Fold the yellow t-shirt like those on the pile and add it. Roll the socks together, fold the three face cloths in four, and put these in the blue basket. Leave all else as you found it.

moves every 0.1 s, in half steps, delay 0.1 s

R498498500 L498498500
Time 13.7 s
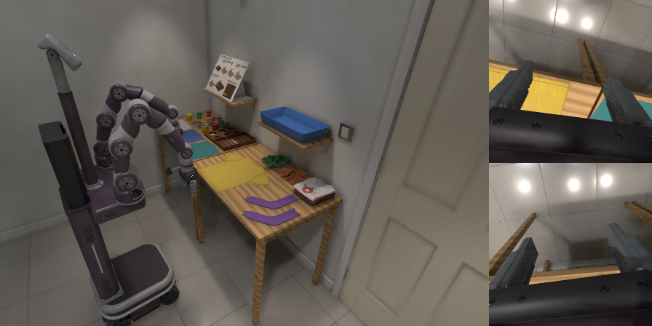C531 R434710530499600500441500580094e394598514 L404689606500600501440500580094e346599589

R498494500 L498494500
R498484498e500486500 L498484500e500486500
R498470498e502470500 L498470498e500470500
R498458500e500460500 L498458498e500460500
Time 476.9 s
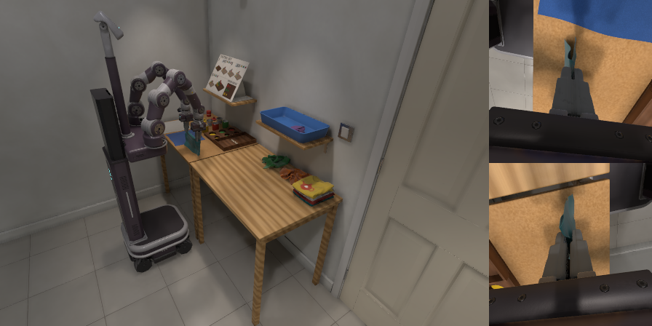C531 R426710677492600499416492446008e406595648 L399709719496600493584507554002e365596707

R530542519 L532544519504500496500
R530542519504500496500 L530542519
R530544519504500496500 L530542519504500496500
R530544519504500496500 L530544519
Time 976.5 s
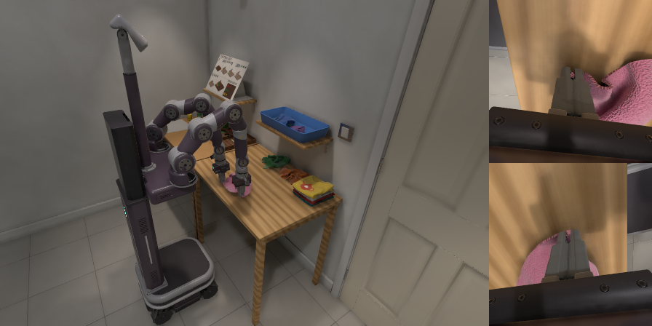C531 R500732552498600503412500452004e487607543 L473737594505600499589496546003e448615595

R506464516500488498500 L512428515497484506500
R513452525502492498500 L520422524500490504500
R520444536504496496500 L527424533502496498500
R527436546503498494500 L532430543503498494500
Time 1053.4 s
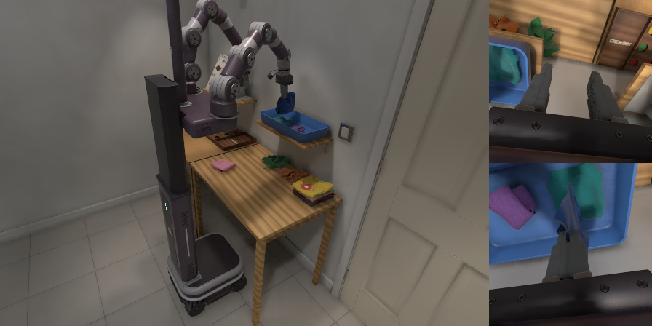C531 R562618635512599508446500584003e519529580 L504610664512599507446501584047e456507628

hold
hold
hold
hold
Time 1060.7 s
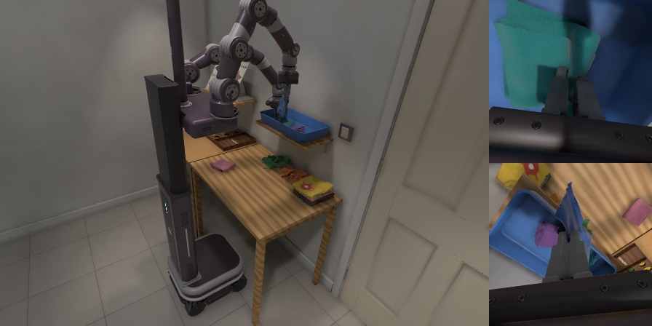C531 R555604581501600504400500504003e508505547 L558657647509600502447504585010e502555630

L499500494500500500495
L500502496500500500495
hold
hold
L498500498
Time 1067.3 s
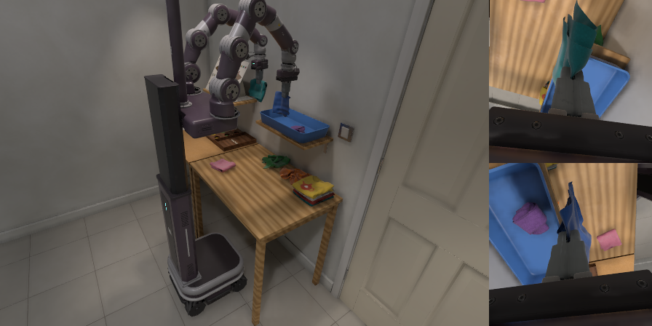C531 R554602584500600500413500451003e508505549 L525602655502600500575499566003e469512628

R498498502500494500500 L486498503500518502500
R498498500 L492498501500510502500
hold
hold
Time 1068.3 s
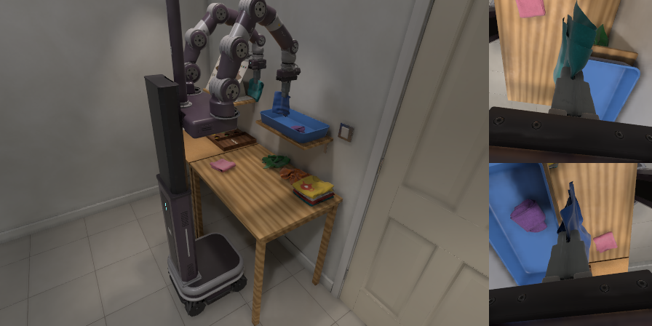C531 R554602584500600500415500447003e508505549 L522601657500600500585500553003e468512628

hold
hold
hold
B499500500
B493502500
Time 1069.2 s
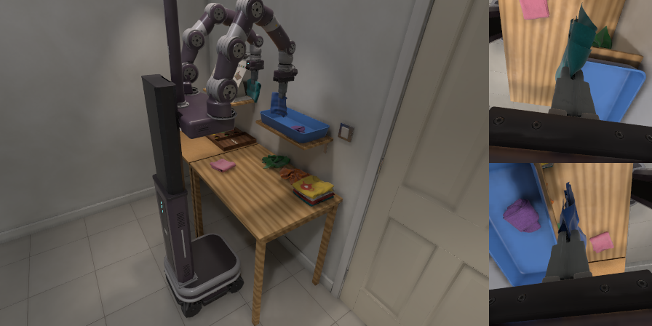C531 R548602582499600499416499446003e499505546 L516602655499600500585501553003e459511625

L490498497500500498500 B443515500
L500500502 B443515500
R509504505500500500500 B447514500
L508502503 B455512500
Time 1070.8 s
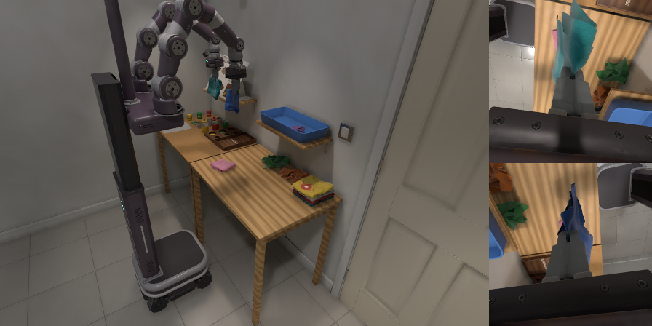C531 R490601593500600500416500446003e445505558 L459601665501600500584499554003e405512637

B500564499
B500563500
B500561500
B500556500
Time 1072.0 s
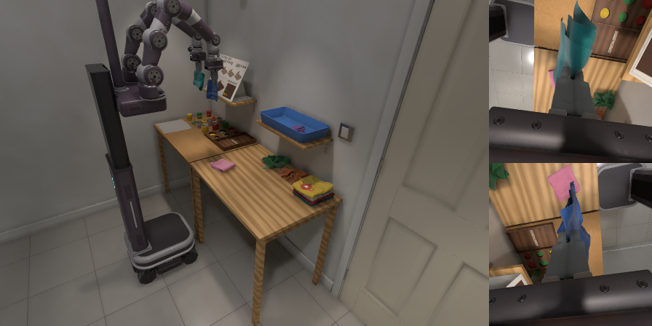C531 R461602641500600500415500447003e415505605 L429602713501600500585499553003e375512684

hold
hold
hold
hold
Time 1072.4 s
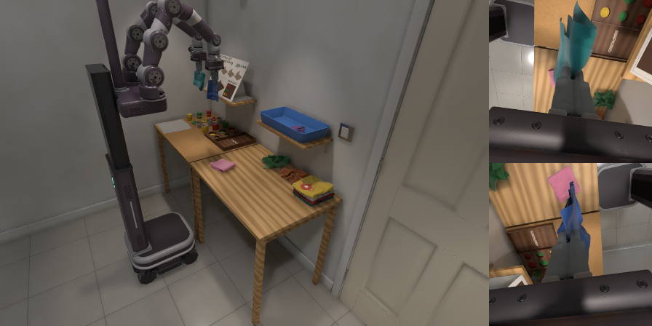C531 R461602640500600500415500447003e415505605 L430601712500600500585499553003e375512684

hold
hold
hold
hold
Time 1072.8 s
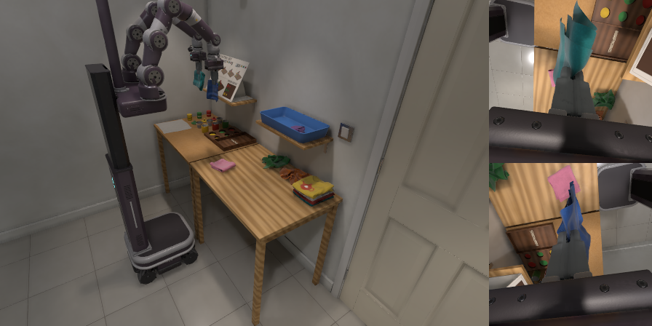C531 R461602640500600500415500447003e415505605 L429602713500600500585499553003e375512684

R498500500 L498500500
R498506500e502508502 L498506500e502508502
R498514498e500516500 L498514498e500516500
R498522498e500524500 L498522498e500526500
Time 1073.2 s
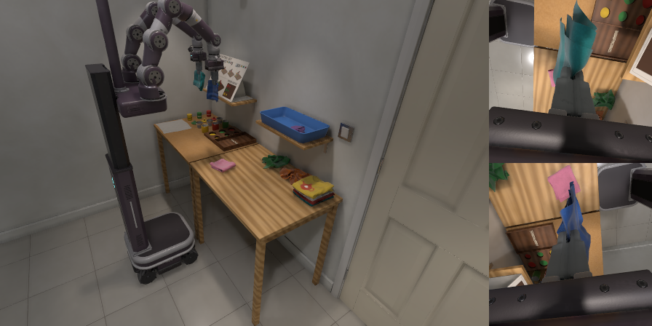C531 R461602640500600500415500447003e416506605 L430602713500600500585499553003e376512684

R498528498e500532500 L498528498e500532500
R498536498e500538500 L498536498e500538500
R498542498e502542502 L498542498e502542502
R498548498e504544504 L498548498e504544502
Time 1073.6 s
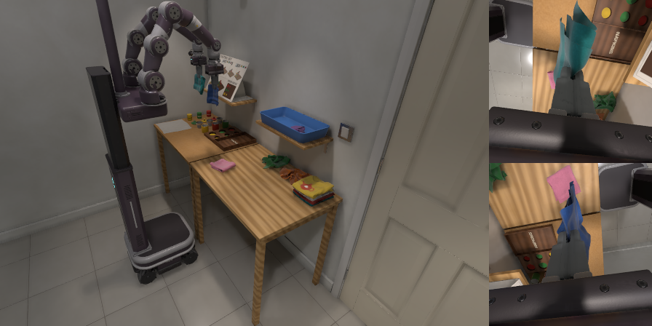C531 R461609640500600500415500447003e416512605 L430609713500600500585499553003e376519684

R498546500e504544504 L498546498e504544502
R498544498e502542502 L498544498e502544502
R498540498e500542500 L496540498e500542502
R496538498e500542500 L496538498e500542500
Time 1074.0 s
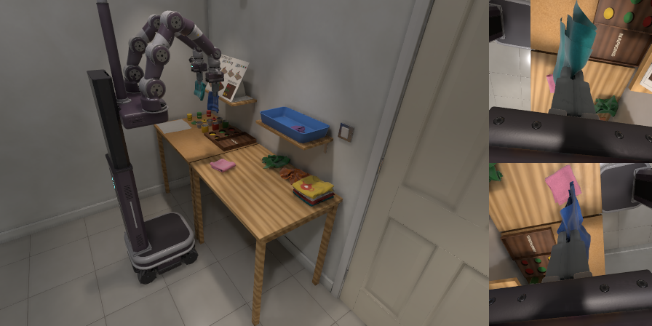C531 R461620640500600500415500447003e416522606 L430620713500600500585500553003e376529684

R496538498e500542500 L498538498e502542502
R498538498e500542500 L498538500e502542502
R500538500e502542502 L498540500e502544502
R498538500e502540502 L498538498e500542500
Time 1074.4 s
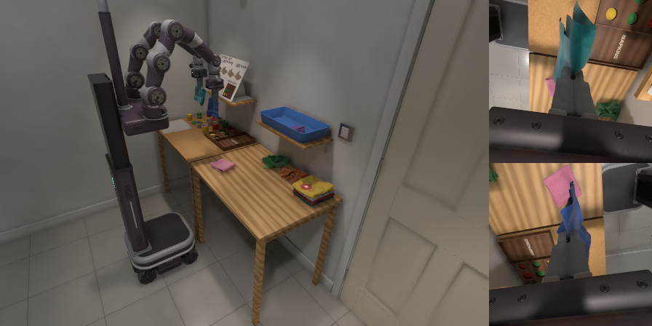C531 R461629640500600500415500447003e416531606 L429629713500600500585499553003e376538684

R498536498e500540500 L498536498e500540500
R498538498e500542500 L498538498e502540500
R498540498e500542500 L498538498e502542502
R498542498e502542502 L498540498e502544502
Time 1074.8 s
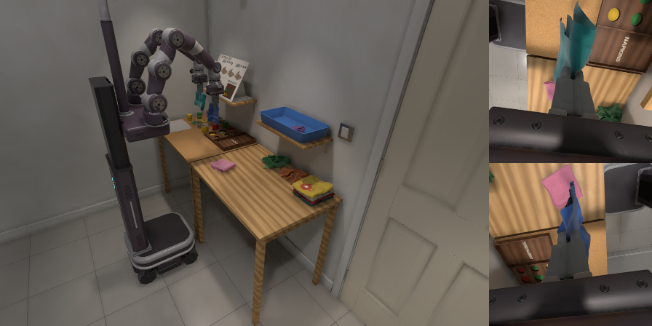C531 R461638640500600500415500447003e416540606 L429638713500600500585499553003e376546684

R498540498e502542502 L498540498e502542502
R498536500e500540500 L500538500e500540500
R498538500e500540500 L498540500e502542502
R498538498e502542500 L498538498e500542500
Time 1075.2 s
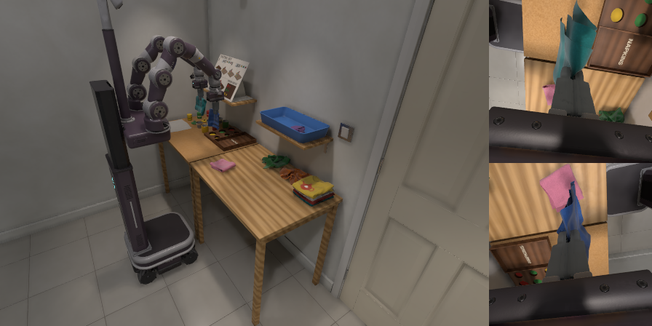C531 R461647640500600500415500447003e416549606 L430647713500600500585499553003e376556684

R498540498e500542500 L498538498e500542500
R498540498e502542500 L498540498e502542500
R498540498e502542502 L498540498e502542502
R498538498e502540502 L498538498e502542500
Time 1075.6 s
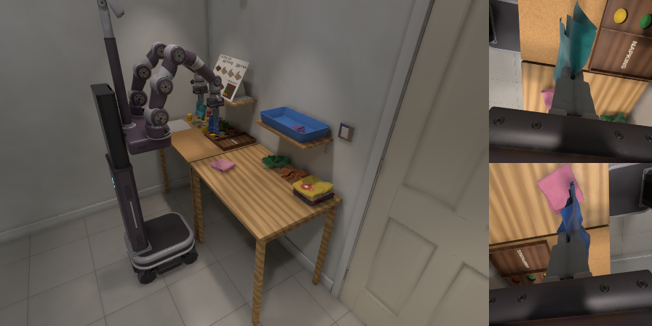C531 R461656640500600500415500447003e416558606 L429656713500600500585499553003e376565684

R498538498e502540502 L498538500e502540500
R498536500e500540500 L498536500e502540502
R498536500e500542500 L498538498e500540500
R498538498e500542500 L498538498e500542500
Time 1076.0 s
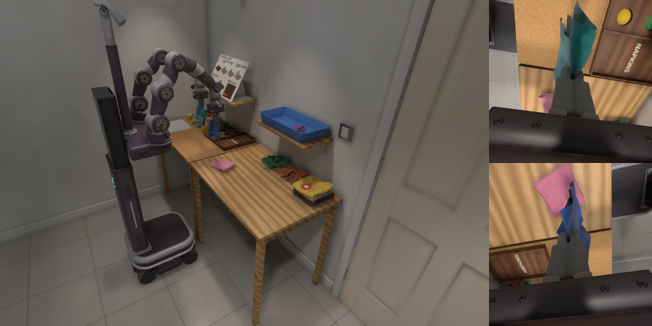C531 R461665640500600500415500447003e416567606 L429664713500600500585500553003e376573684

R498538498e502542500 L498538498e500542500
R498540498e502542502 L498538498e502542500
R498538500e500542500 L500536498e500540500
R498532498e498540498 L500530500e498540500
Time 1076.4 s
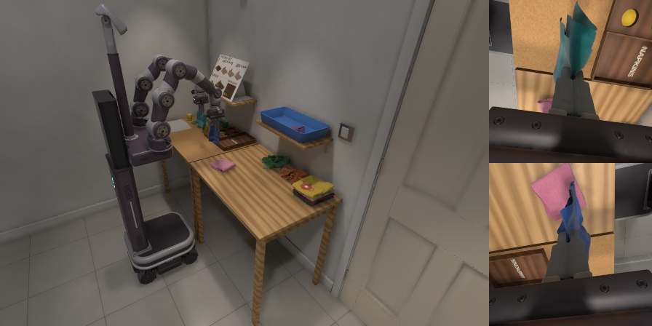C531 R461673640500600500415500447003e416576606 L429673713500600500585500553003e376582684

R500522498e498532498 L498522500e498534498
R498514498e500520500 L498514498e500520500
R498506500e502510502 L498506498e502508500
hold
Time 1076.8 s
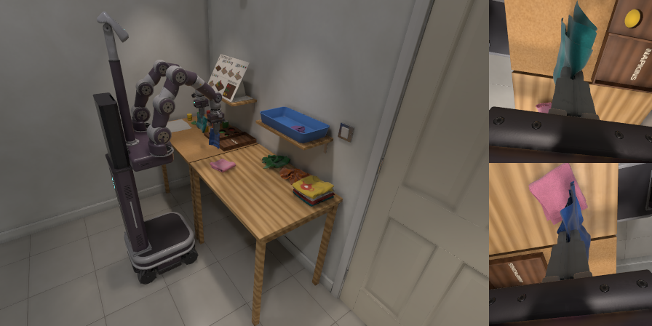C531 R461679640500600500415500447003e415582605 L429678713500600500585499553003e375589684

hold
hold
hold
hold
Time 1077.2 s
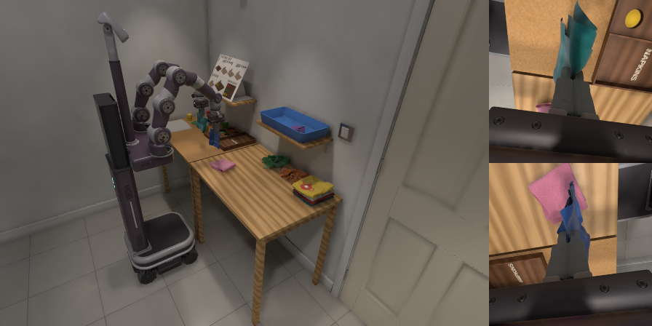C531 R461679640500600500415500447003e415583605 L429679713500600500585499553003e375589684

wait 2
L504510502
L513524505
L521544508
L523558510
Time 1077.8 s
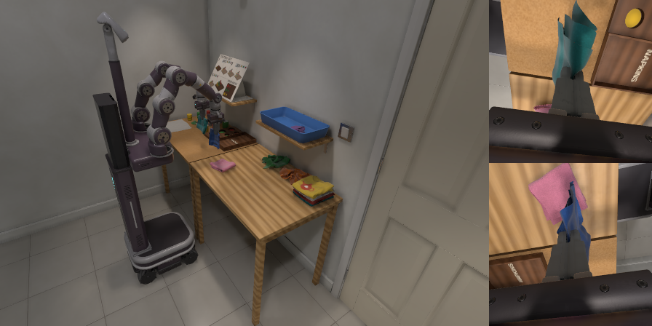C531 R461679640500600500415500447003e415583605 L432683714500600500585500553003e378591685

L519564508
L513564505
L504564500
L496562496500498500500
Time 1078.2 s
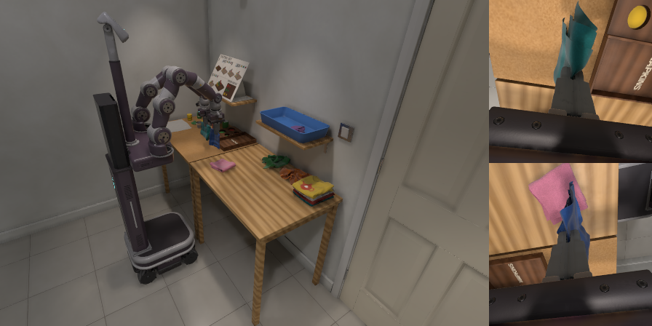C531 R461679640500600500415500447003e415583605 L436697715500600500585500553003e385598689

L485564489
L476562484
L470558481
L466552479
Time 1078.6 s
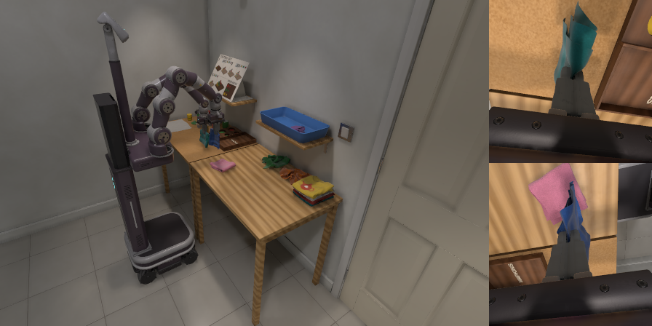C531 R461679640500600500415500447003e415583605 L432711713500600500584501554003e389604691

L461548476
L455546472
L453544471
L453542471
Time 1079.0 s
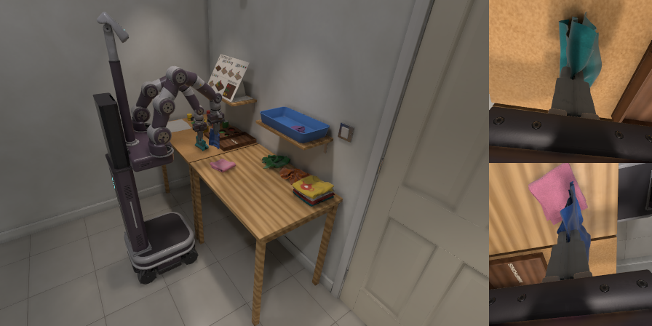C531 R461679640500600500415500447003e415583605 L424723708500600500584500554003e390607690

L451540471
L451540469
L451536469
L451532469
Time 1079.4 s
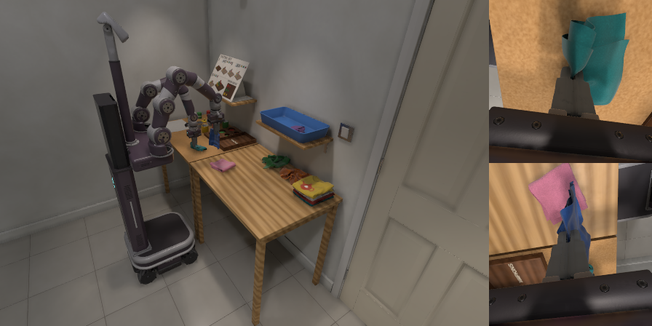C531 R461679640500600500415500447003e415583605 L414732701500600500584500554003e390610690

L461522476
L474514484
L485506491
hold
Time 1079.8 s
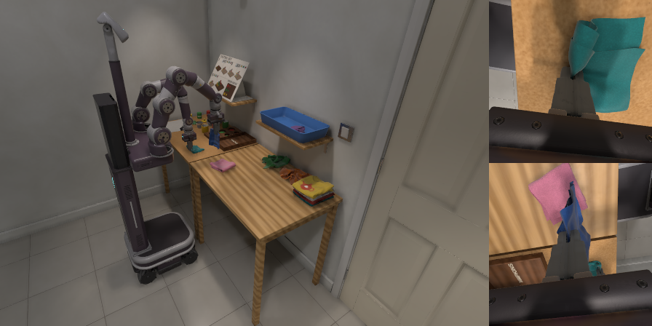C531 R461679640500600500415500447003e415583605 L407737697500600500584500554003e391612689

hold
hold
R498498498 L493500495500500502510
L489500493500502502519
L489500493
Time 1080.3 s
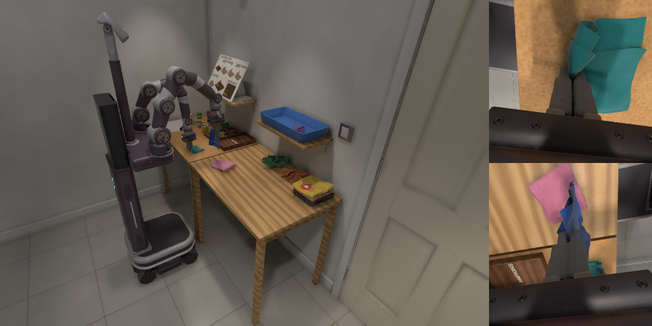C531 R461679640500600500415500447003e415583605 L406737696500600500584500554013e391612689

L489500493
L491500495
L494498497
L487498493
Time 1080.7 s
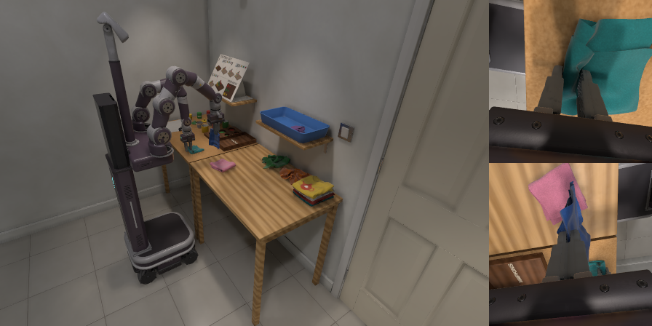C531 R461679640500600500415500447003e415583605 L404737695500600500585500553022e391612688

L481498488
L477498486
L477494486500500500503
L483484488
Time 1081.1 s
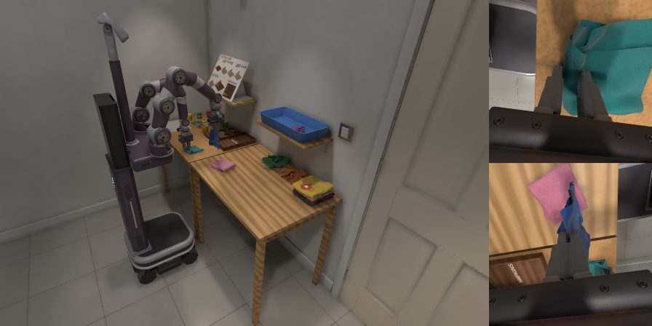C531 R461679640500600500415500447003e415583605 L401737693500600500585500553022e390611688

L491472495500500500503
L503452506
L518434516498500498503
L535424529496500496500
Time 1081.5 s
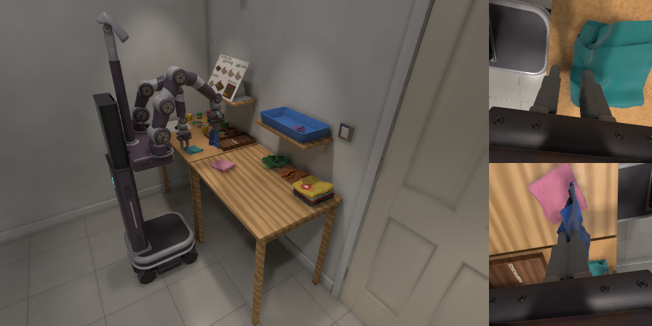C531 R461679640500600500415500447003e415583605 L399731692500600500585500553028e386605686

L548422537496498498504
L554424541
L554432541498500500500
L548446535
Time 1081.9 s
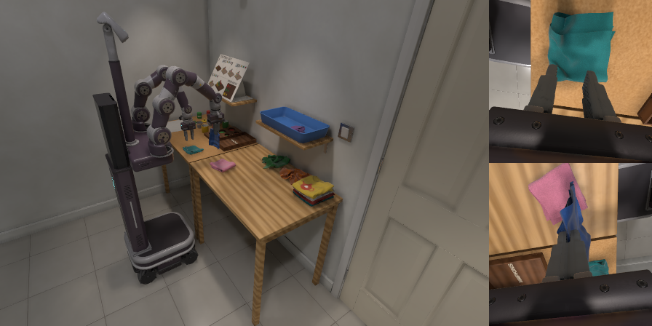C531 R461679640500600500415500447003e415583605 L408714700501600498584500554035e378596685

L539462528
L522478516
L507492505500500500503
hold
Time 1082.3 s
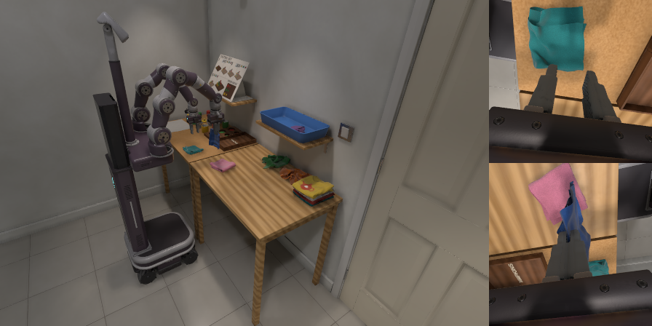C531 R461679640500600500415500447003e415583605 L416705706501600497584501554035e378594686

hold
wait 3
B500502500
B500509500
B500518500
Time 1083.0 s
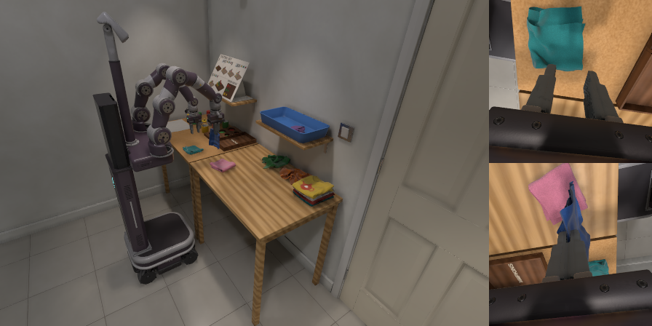C531 R461679640500600500415500447003e415583605 L417705706501600497584501554038e378594687

B500528501
B500537501
B500545501
B500552501
